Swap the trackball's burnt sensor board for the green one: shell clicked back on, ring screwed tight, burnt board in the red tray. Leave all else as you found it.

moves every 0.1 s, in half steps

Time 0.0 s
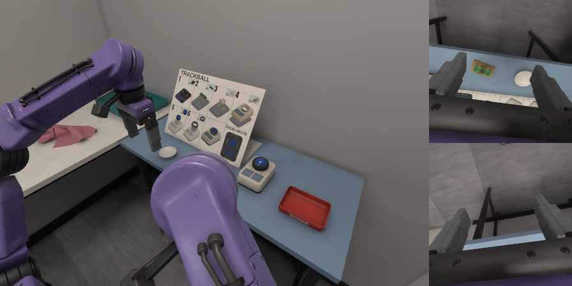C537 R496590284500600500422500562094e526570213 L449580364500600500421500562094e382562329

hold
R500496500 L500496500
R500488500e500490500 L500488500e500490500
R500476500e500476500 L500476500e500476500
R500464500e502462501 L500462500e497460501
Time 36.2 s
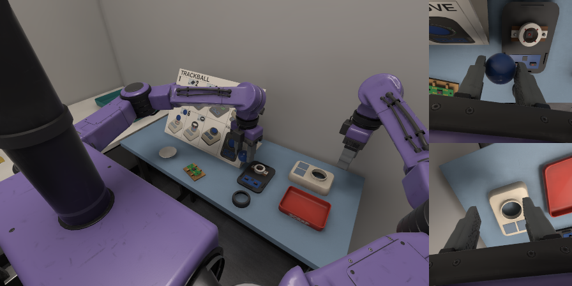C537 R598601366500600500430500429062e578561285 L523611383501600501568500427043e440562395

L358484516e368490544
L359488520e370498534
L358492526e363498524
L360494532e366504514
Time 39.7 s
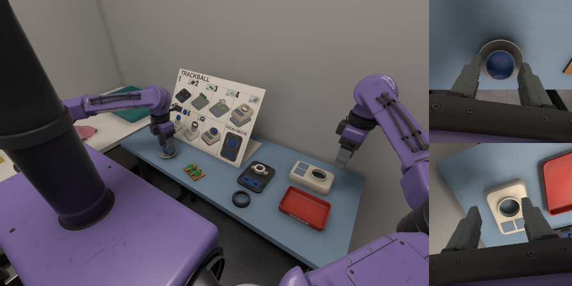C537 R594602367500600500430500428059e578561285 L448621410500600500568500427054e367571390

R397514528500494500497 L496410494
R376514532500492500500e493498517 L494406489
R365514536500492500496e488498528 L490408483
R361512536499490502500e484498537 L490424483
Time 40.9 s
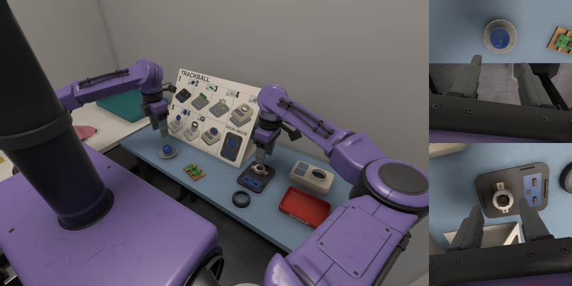C537 R540612381501600500439500421052e569561303 L446601407500600500568500427054e367565390

hold
hold
hold
hold
R500516500
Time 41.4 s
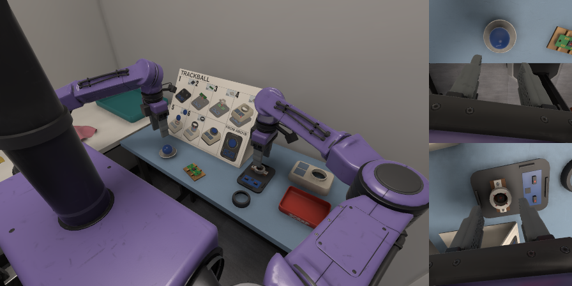C537 R538614382500600500440500420052e569562304 L446601407500600500568500427054e367565390

R500534500
R498550499
R498554499
R500550500e502530501
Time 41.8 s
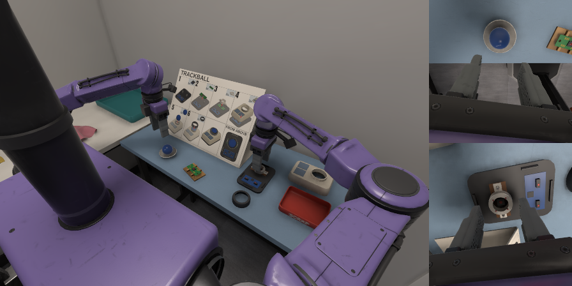C537 R538620382500600500440500420052e569565304 L446601407500600500568500427054e367565390

R500540500
R500524500
hold
hold
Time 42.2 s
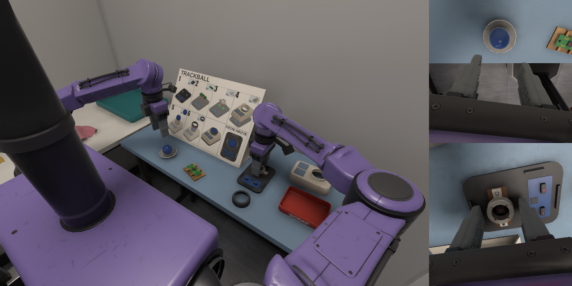C537 R538625382500600500440500420052e569568304 L446601407500600500568500427054e367566390

hold
R500500500500500500482
hold
hold
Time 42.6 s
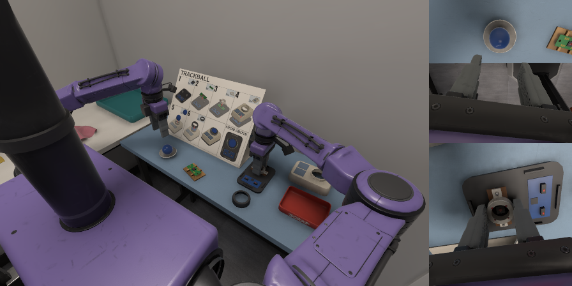C537 R538626382500600500440500420037e569568304 L446601407500600500568500427054e367566390

hold
R500500500500500500496
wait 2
R501488498
R504476500500504500500
R523464503500522500500
R544464508500546500500
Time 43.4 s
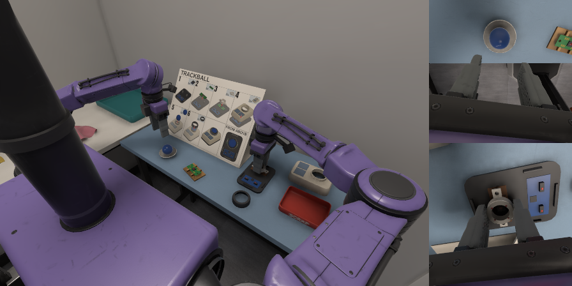C537 R538623382500600500438500422037e569566304 L446601407500600500568500427054e367566390

R565472517500574500500e501476494
R574482525500594500500e496480500
R572492535500606500500e487486514
R564500545500612500500e478488526
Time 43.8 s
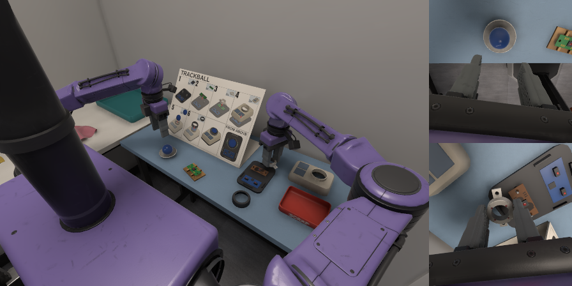C537 R549619385500600500410500456037e568562304 L446601407500600500568500427054e367566390

R553508555500614500500e466490538
R541514563501614498500e456498553
R528522573501612498500
R518528575501608498500
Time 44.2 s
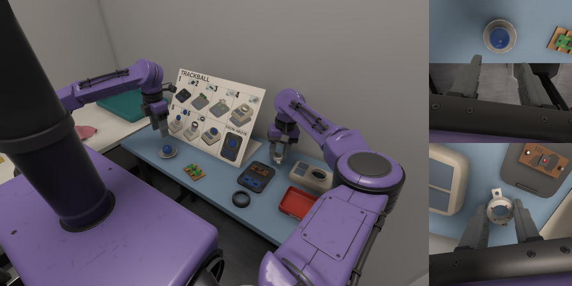C537 R556621394500600499401500516037e562562311 L446601407500600500568500427054e367566390

R509538567503592499500
R504544552503574497500
R499544532503546499500
R499538517
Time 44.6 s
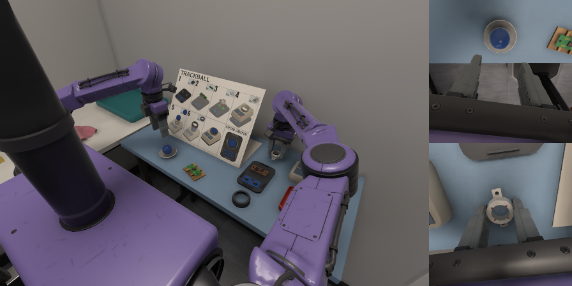C537 R557627403500600500418500557037e553565320 L446601407500600500568500427054e367566390

R499524506
R499512502501502498511
hold
hold
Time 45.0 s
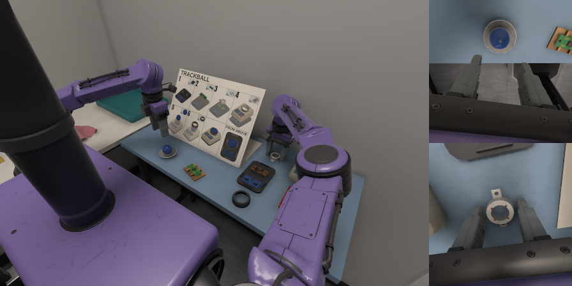C537 R557630404500600500420500561048e552566321 L446601407500600500568500427054e367566390

hold
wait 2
R500488500
R499472497499500502503
R500448485e519476480
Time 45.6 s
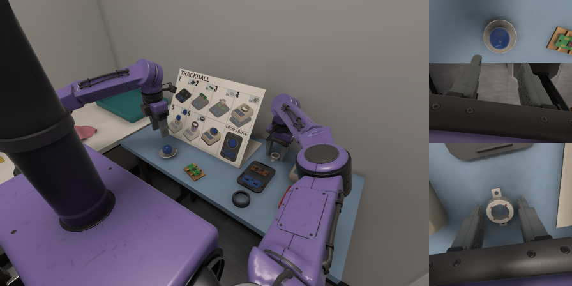C537 R557629404500600500420500560051e552565321 L446601407500600500568500427054e367566390

R498432464500500500513
R494426437
R484432415500500500510
R463446404e565442415
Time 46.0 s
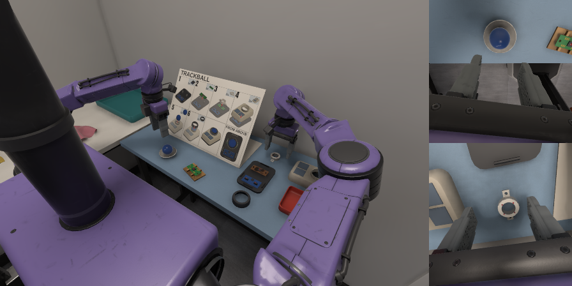C537 R557618397501600501420500560074e560558313 L446601407500600500568500427054e367566390

R438462406e550452423
R417480423e529464447
R409494444e512474472
R417508465e501488492
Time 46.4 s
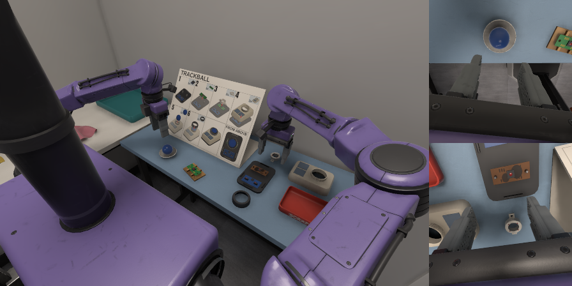C537 R546614384501600501420500560074e566551303 L446601407500600500568500427054e367566390

R437518480e497496503
R463516491
hold
hold
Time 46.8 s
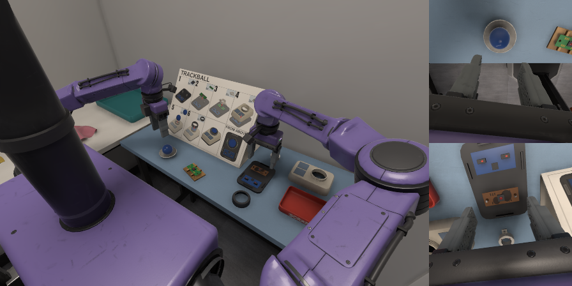C537 R538616382500600500420500561074e565551303 L446601407500600500568500427054e367566390

R496502498
hold
hold
R500516500
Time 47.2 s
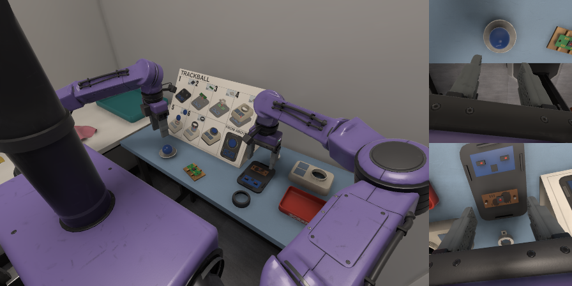C537 R538616382500600500420500561074e565551303 L446601407500600500568500427054e367566390

R500534500
R500550500500498500500
R500556500
R501550498e504524506
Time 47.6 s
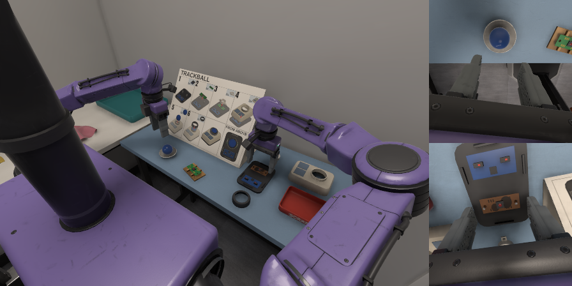C537 R538622382500600500420500560074e566553304 L446601407500600500568500427054e367566390

R501538498e506522502
R501524498
R500512500
hold
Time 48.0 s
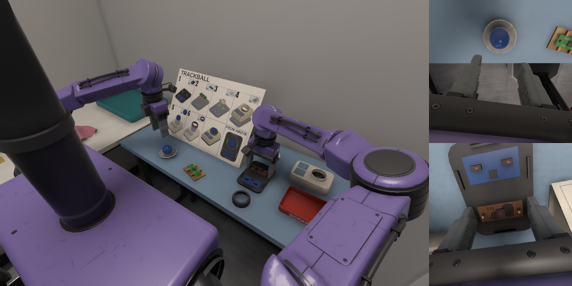C537 R538627382500600500420500560074e566556304 L446601407500600500568500427054e367566390

hold
hold
R500500500500500500484
hold
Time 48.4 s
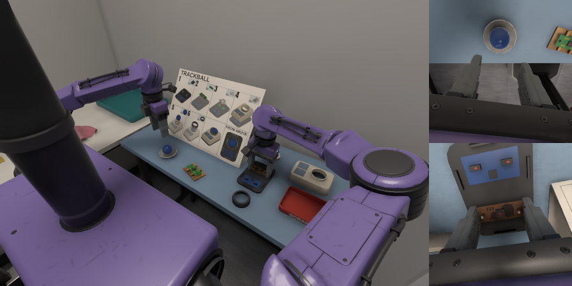C537 R538627382500600500420500560061e566556305 L446601407500600500568500427054e367566390

hold
hold
R500500500500500500496
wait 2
R500486500
R501470498
R510450487
R521440472e516472463
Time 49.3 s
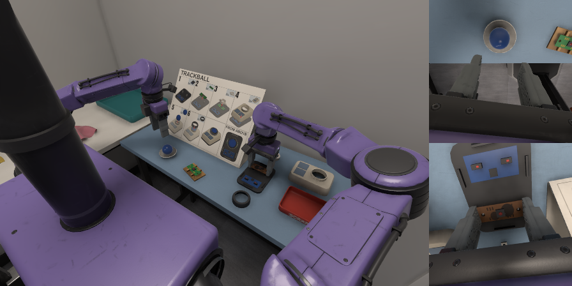C537 R538624382500600500420500560061e566554304 L446601407500600500568500427054e367566390

R538440447e531472437
R555446423e542478416
R569458405500498500500e549488399
R577468396e550498389
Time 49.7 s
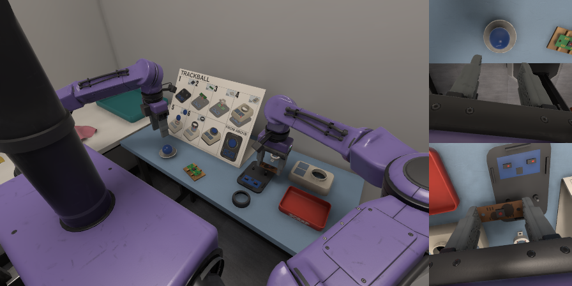C537 R545615372500600501420499560061e572550292 L446601407500600500568500427054e367566390

R579478392
R579488392498498499500
R575498395
R570506402e523526395
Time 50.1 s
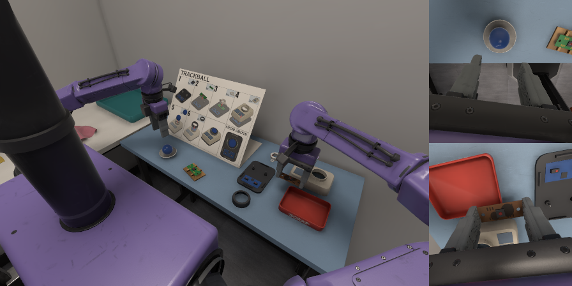C537 R557612355500600502419499559061e578551274 L446601407500600500568500427054e367566390

R558516420497498501500
R542520442497498501500
R526518465
hold
